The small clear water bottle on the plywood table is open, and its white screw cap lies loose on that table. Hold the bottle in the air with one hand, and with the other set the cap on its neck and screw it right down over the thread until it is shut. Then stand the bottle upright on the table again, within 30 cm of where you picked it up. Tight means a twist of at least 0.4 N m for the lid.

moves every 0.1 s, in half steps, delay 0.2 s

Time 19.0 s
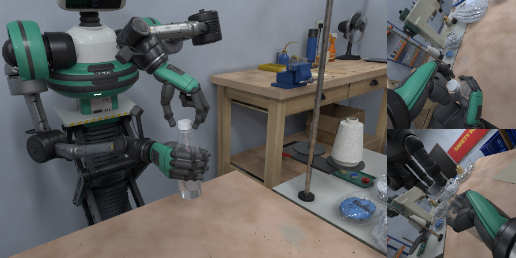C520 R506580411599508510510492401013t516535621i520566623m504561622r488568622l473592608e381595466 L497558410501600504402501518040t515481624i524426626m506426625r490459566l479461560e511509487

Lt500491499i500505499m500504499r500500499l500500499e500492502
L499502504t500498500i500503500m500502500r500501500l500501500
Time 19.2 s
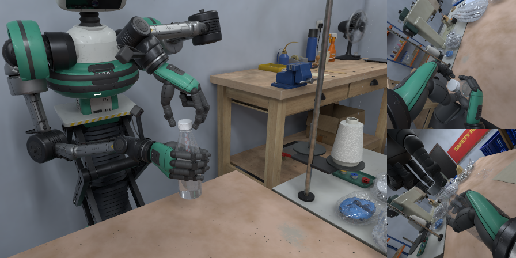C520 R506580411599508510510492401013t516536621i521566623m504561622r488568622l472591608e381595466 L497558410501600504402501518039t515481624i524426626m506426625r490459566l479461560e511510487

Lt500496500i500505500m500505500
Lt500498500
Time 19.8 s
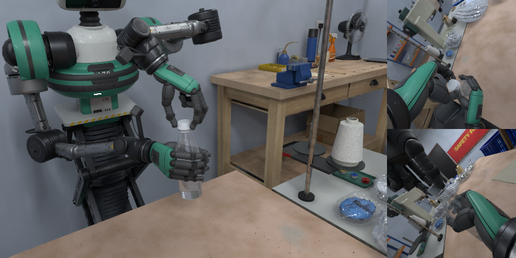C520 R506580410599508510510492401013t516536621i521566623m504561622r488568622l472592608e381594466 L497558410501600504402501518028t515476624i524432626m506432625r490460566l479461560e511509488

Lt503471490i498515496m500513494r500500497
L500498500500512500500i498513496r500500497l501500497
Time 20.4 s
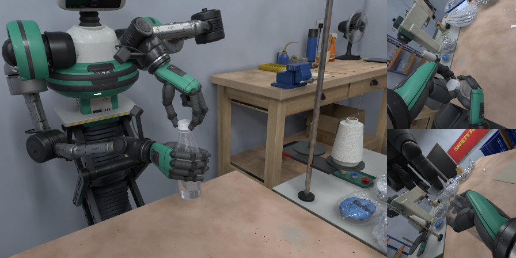C520 R506580410599508510510493401013t516536621i521566623m504561622r488568622l472592608e381595466 L497558410501600504409500542024t516473624i524434625m505434625r490460562l479461556e516508493

L500498502501598506500t502469488i498517495m500515494l500500498
Rl500502499 L498500502503598507500t502465485i497519493m500517492r500499497l500499498
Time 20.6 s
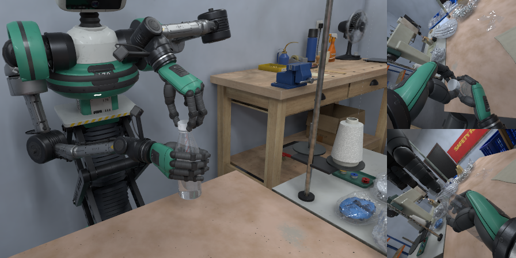C520 R506580411599508510510492401013t516536621i520566623m504561622r488568622l472590609e381595466 L497559410502600504423499564023t516473624i524433625m505434625r490460560l479461555e519509496

L500504502503598507500t503462482i497520492m500519491l500499498
L500502502503598507500e523528537
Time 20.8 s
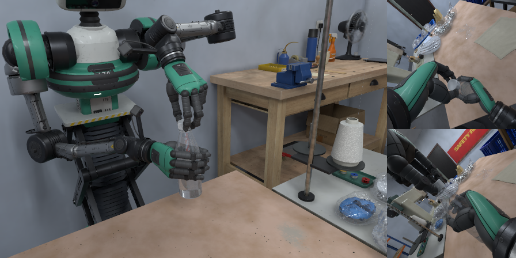C520 R506580411599508510510492401014t517535621i520567624m504561622r488568622l472591609e381595466 L497558410502600504459497591023t516472624i524434625m505434625r490460558l479460553e526511506

L500502502503598507500t503462483r499499499l500499499
L500500502503598507500
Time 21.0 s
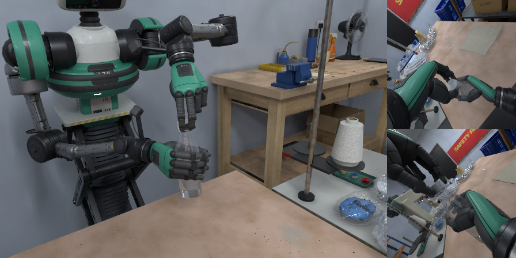C520 R506580411599508510510492401014t517535621i520566624m504561622r488568622l472590609e381595466 L497558410502600505485496599023t516472624i524434625m504434625r490459557l479460552e527513509

L500500500502598509500
Rl500503499 L498502500502600509500t502463483m501518492r500498499e481530461
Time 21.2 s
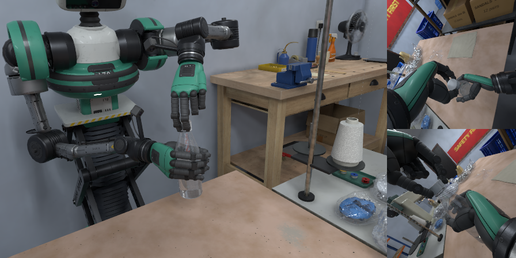C520 R506580411599508509510492401014t517535621i520566624m504561622r488568622l472590609e382595466 L497558410503600504530495595022t517472624i524434625m504435624r490458557l478459551e529518510

L498502502501600506500
L498500502501592506500t494463482i497522492m501515493
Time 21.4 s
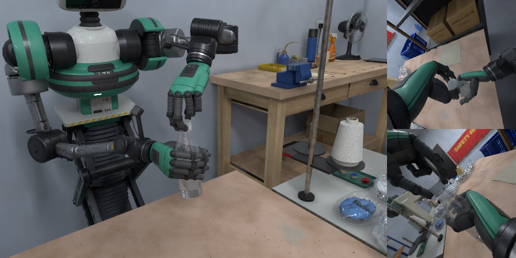C520 R506580411599508509510492401013t517535621i520566624m504561622r488568622l472591609e382595467 L497558410502600504562495578021t523472624i524433625m504437624r490458556l478459551e527521506

Ri500490498l500502499 L498500502501576504500t490463482i497523492m501513494
L497498504502552502500t486463483m501511495
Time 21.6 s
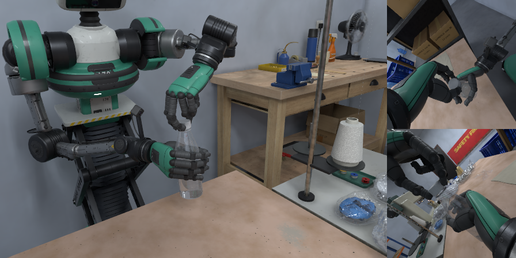C520 R506580411599508508509491401013t516535621i520566624m504561622r488568622l472593608e382595467 L497559410502600504580497560020t527471623i524432625m505439623r490457556l478459551e525522503

L497498505502526500500t483464483
L497500505
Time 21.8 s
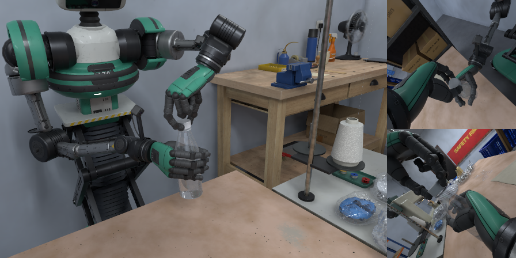C520 R506580411599508508508491401013t516535621i521566624m504561622r488568622l472593608e382595468 L497559410501600503592498539018t530470623i523432625m505440623r490457556l478459551e521523497

Lt480465483i498525491
hold
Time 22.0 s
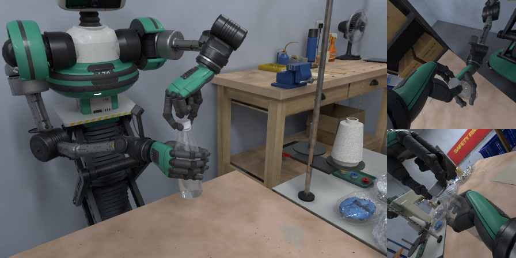C520 R506580411599508507508491401013t516535621i521566623m504561622r488568622l473593608e382595469 L497559410501600503594498534018t530469623i523432625m505440623r490457556l478459551e519523495

L499500504502510500500
L499500504502522500500
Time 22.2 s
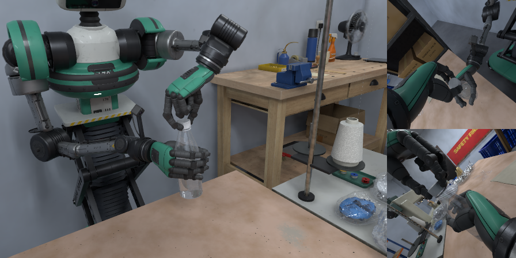C520 R506580411599508507508491401013t516535621i521566623m504561622r488568622l473593608e383595469 L497559410501600503594498534018t530469623i524432625m505440623r490457556l478459551e519524494

L497500504500524498500
hold
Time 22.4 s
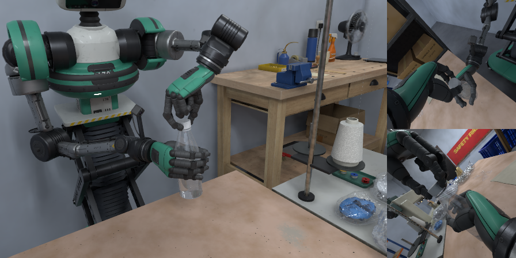C520 R506580411599508507508491401013t516535621i521566623m504561622r488568622l473593608e383595469 L497559410500600504596499528018t530469623i524432625m504440623r490457556l478459551e518524493

Li498524492
Rl498502499 L499498504502504500500
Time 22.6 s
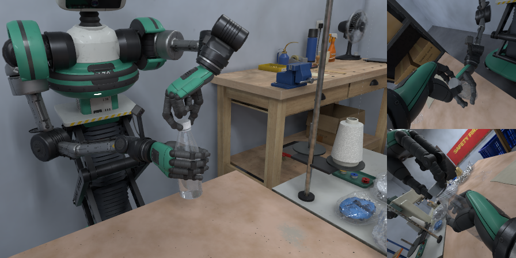C520 R506580410599508507508491401013t516535621i521566623m504561622r488568622l473593608e383595469 L497559410501600503597498524018t530469623i524432625m504440623r490457556l478459551e517523492

hold
Li495521493
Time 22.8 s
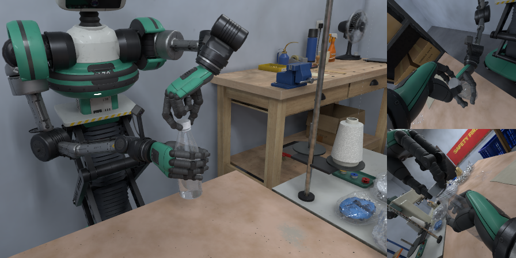C520 R506580411599508507508491401013t516535621i521566623m504561622r488568622l472593608e383595469 L497559410501600503597498524018t530469623i526433626m504440623r490457556l478459551e517523492

Lt491481494i497511497m501505498
Lt500501500i501500500m500501500
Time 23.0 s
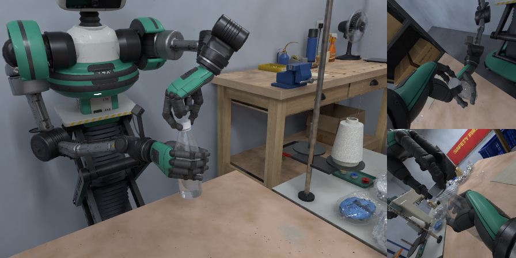C520 R506580410599508507507491401013t516535621i521566623m504561622r488568622l472593608e383595469 L497559410501600503597499524018t530469623i526432626m504440623r490457556l478459551e517523492

Li501500500m500499500
Lt498502500i501499500m500498500
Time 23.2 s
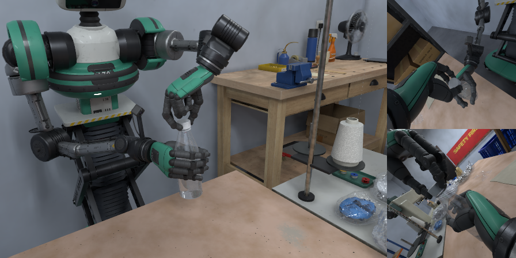C520 R506580411599508507508491401013t516535621i521566623m504561622r488568622l472593608e383595469 L497559410501600503597499524018t532469623i525432626m504440623r490457556l478459551e517523492

Lt497502500i500498500m500496500
Lt497503500i500498499m500495500
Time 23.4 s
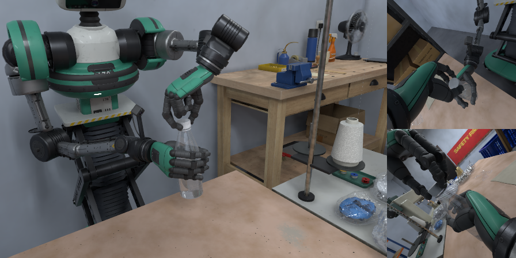C520 R506580411599508508508491401013t516535621i521565623m504561622r488568622l472593608e382595468 L497559410501600503597499523020t533471623i526431626m504441623r490457556l478459551e517523491

Lt493507501i499495499m501489501r500502503l500501502
Lt489506502i498496500m501488502r500501503l501502505
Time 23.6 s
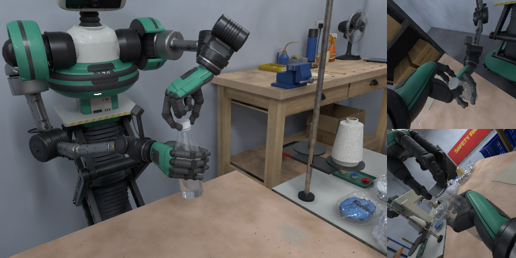C520 R506580411599508508509491401013t516535621i521566623m504561622r488568622l472593608e382595468 L497559410500600504597499522024t531473623i526429626m504438623r490457556l478459551e517523491

Lt488504502i498500501m502489502r500502506
R500498502502498500500 Lt491501501i499502500m502497501r500501504l500501503
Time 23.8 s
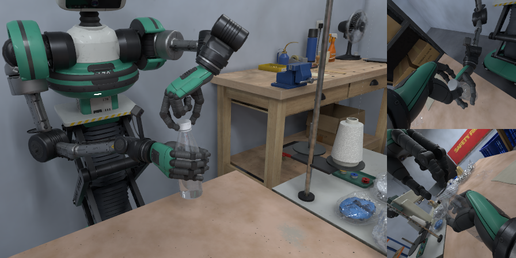C520 R506580410599508509510492401013t517535621i521566624m504561622r488568622l471593608e382595467 L497559410501600504598498522034t525477624i525426625m504430624r490458558l478460553e517523491

R500502502 L500496500t495506500i499496500m501495500l500500502
R500512502500498502500 L500490500t498512500i499489500m500491500r500500502l500500502
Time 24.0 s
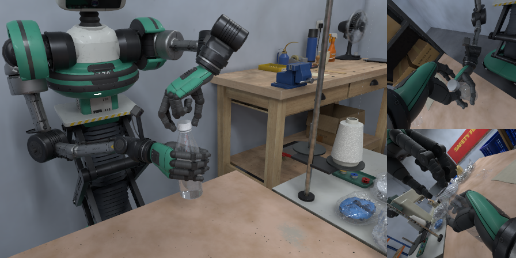C520 R506580410599508509510492401013t517535621i521566624m504561622r488568622l471593608e382595466 L497559410501600504598498522038t519479625i524426626m505425625r490459561l479461556e517523491

R501528504498500502500 L501480506498500500500t499511500m500491500r500500502
R501542504496500501500 L503472515496500501500r500500502l501500502e516486520
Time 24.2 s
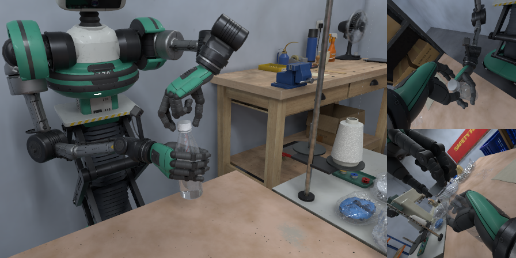C520 R506581411599508510511493401013t517535621i521566624m504561622r488568622l471593608e381595466 L497558410501600504598498522043t516482625i524424626m506423625r490459562l478461557e517523491

R501548506495500503500 L512472531489500504500t499502500r500500502
R501546506 L520476553480500506500
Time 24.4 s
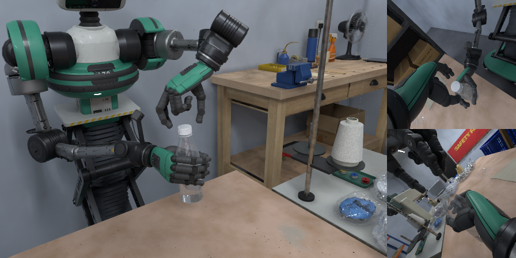C520 R506586411599509510511491401013t517535621i521566624m504561622r488568622l471593608e382595468 L497555412501600502598499522058t516490625i523416626m506416625r490459564l479461558e518522493

R501536504498500502500e506502511 L524482570474500509500r500501501
R501524504e503502505 L526484581471500512500
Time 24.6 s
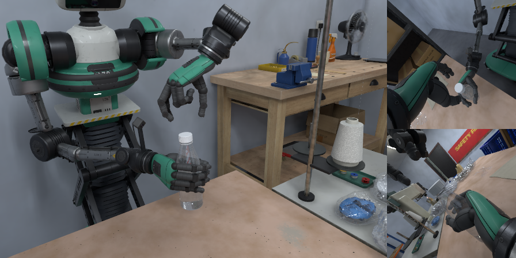C520 R506591411599510510511490401013t517535621i521566624m504561622r488568622l471593608e382595471 L499553416499600495598502522059t515491625i523416626m506416625r490459565l479461559e524523501

R500512502e502502500 L526486583471500512500
R500506500 L524486581471500510500
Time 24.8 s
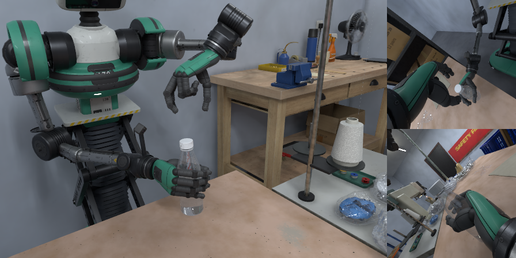C520 R506594412599510510511489401013t517535621i521566624m504561622r488568622l471593608e383595471 L501551422497599487597506522059t515491625i523416626m506416625r490460566l479461559e527524507

Rt503521492l501503499 L521490568476500509500
L515494546482502507500
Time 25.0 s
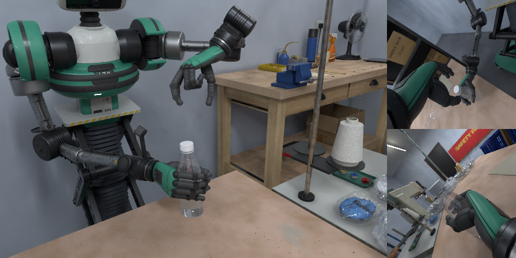C520 R506595412599510510511489401013t517535621i521566624m504561622r488568622l471593608e383595471 L503550431493597476597512521059t515491625i523416626m506416625r490460566l479461559e532527520

L509498524491502504500
Rt503524490i499487497l500498501 L502500509
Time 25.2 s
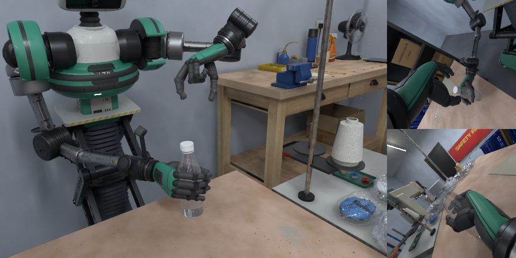C520 R506595412599510510511489401013t517535621i521566624m504561622r488568622l472594608e383595471 L505548437491594467597516520059t515491625i523416626m506416625r490460566l479461559e534529532

hold
R498500500 L500498500
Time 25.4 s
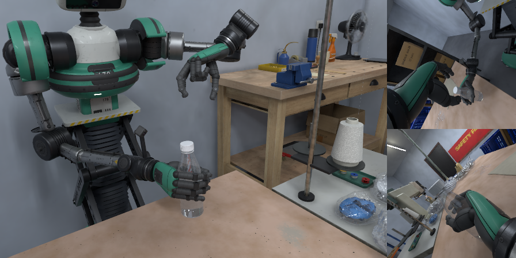C520 R507595412599510510511489401013t517536621i521566623m504561622r488568622l472595607e383595471 L506548439489593465597518518059t515491625i523416626m506416625r490460566l479461559e535529536

Rt503523490l500498501
R498502500t503521492i500489498l500502499
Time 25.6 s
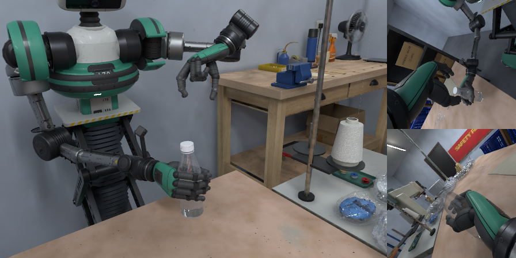C520 R506595412599510510511489401012t517536620i520566623m504561622r488568622l472593608e383595471 L506548439489593465597518518059t515491625i523416626m506416625r490460566l479461559e535529536

R498506500
R500508500
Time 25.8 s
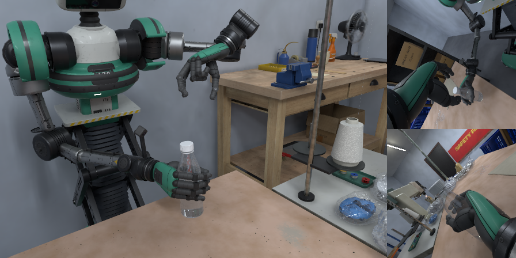C520 R506595412599510510511489401012t517536620i521566623m504561622r488568622l472593608e383595471 L506548439489593465597518518059t515491625i523416626m506416625r490460566l479461559e535529536

hold
hold
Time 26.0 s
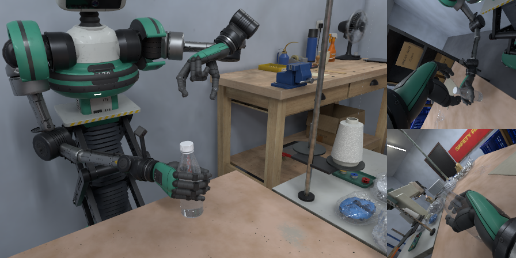C520 R507595412599510510511489401013t518536621i521566623m504561622r488568622l473593608e383595471 L506548439489593465597518518059t515491625i523416626m506416625r490460566l479461559e535529536

R498508500t501516494i499492498l500501500
Rt500505499i500497500
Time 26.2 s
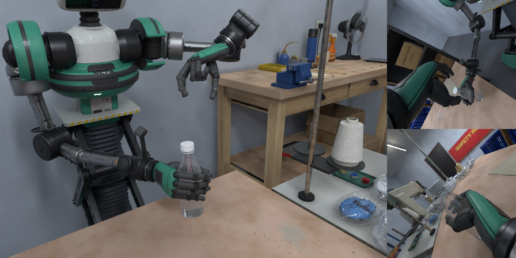C520 R507595412599510510511489401013t518536621i521566623m504561622r488568622l473593608e383595471 L506548439489593465597518518059t515491625i523416626m506416625r490460566l479461559e535529536

Rt500499500i500501500m500501500 L500500500
Rt500499500m500502500r500502500l500501500
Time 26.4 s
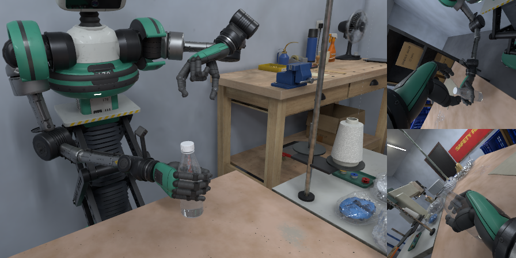C520 R507595412599510510511489401014t518535621i521567623m504561622r488568622l472593608e383595471 L506548439489593465597518518059t515491625i523416626m506416625r490460566l479461559e535529536

Ri499500500m500503500r500503500l500502499
Rt499500500i499500500m500503500r500503500l500502499
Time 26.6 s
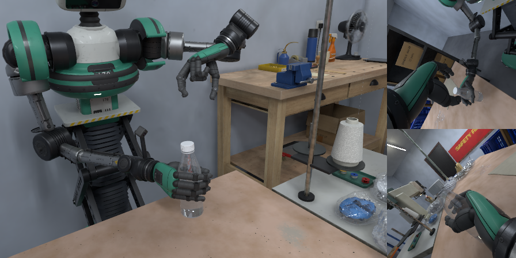C520 R507595412599510510511489401018t518532621i522569624m504561622r488568622l472594608e383595471 L506548439489593465597518518059t515491625i523416626m506416625r490460566l479461559e535529536

Rt498495501i500504501m500508501r500507500l500504498
Rt497484502i500513501m500515502r500512500l499510495
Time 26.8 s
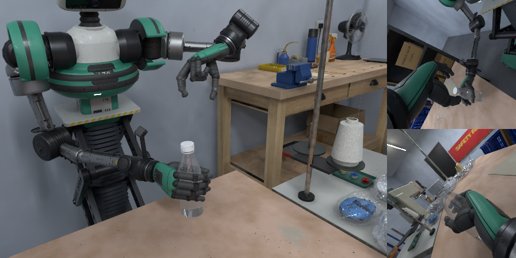C520 R507595412599510510511489401021t519531621i521571624m504563622r488570622l473594608e383595471 L506548439489593465597518518059t515491625i523416626m506416625r490460566l479461559e535529536

Rt496474502i500521501m500520503r500514500l500509495
Rt497471501i499525499m500519502r500515500
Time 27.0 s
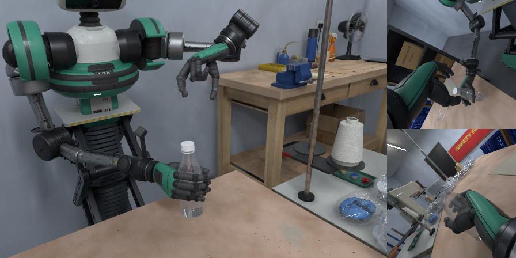C520 R506596412599511510511489401029t518527622i521574625m504568623r488574622l473595607e383595471 L506548439489593465597518518059t515491625i523416626m506416625r490460566l479461559e535529536

Rt499485501i499518499m500512501l499505497
Rt500497500i499508499m500506500
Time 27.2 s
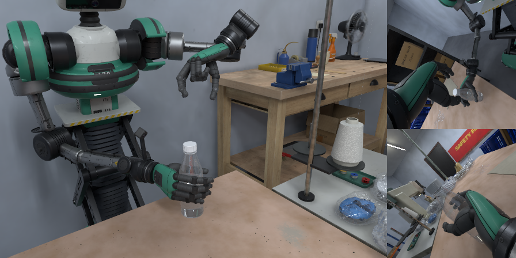C520 R506596412599510510511489401061t515510624i521589625m504582625r488584622l473600605e383595471 L506548439489593465597518518059t515491625i523416626m506416625r490460566l479461559e535529536

R498498500t501500500i500499500m500505500r500505500
R490498500t500494500i500501501m500510500r500509500
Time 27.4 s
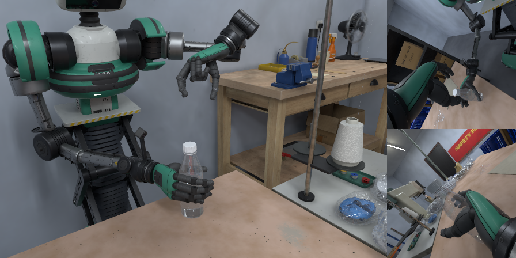C520 R506596412599510510511489401081t515499624i521601624m504590625r488591622l473600604e383595472 L506548439489593465597518518059t515491625i523416626m506416625r490460566l479461559e535529536

R478498499t500488499i501503501m500514500r500513500
R458496495t500489499i501505499m500512500r500509500e455504489
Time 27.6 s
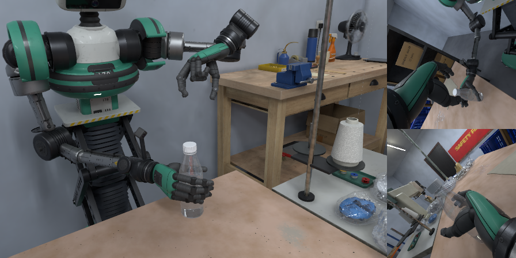C520 R506596412599510510511489401085t515498624i521601625m504595625r488596622l473601604e382595472 L506548439489593465597518518059t515491625i523416626m506416625r490460566l479461559e535529536

R438494493i500502499r500506499e434504484
R416490491m500502500e413502486
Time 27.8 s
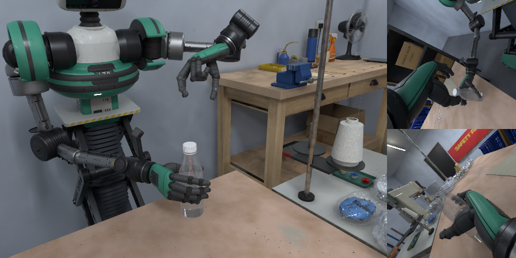C520 R502596411599510510511489401096t515490624i521603625m504604625r488604622l473601604e378596471 L506548439489593465597518518059t515491625i523416626m506416625r490460566l479461559e535529536

R402484490e401496485 Le501494504
R400470489r500501500e397486483
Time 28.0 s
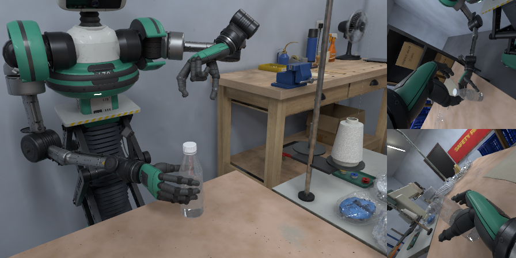C520 R495595411599510510511489401096t515488623i521602625m504606625r488606622l473601604e374596470 L506548439489593465597518518059t515491625i523416626m506416625r490460566l479461559e535529536

R408458491500500498500e404478478
R432460494e426478481
